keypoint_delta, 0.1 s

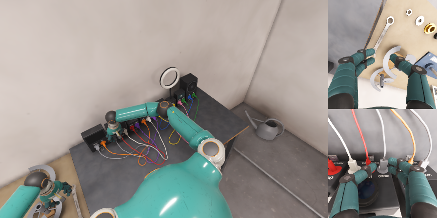R -369 919 646, -19 98 11, -76 -7 -64, 25, tips 0 -22 144, 12 21 146, -12 20 147. L -535 851 262, -10 99 6, -51 0 -86, 33, tips 0 26 145, 12 -25 146, -12 -25 146. Base. Camera 994, -4 72 69, 100 6 0

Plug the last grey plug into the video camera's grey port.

R532484502514501509491499493t500494501i500507500m500508500 L500500500503501504498501497t500499500i500500500m500500500 B500500500
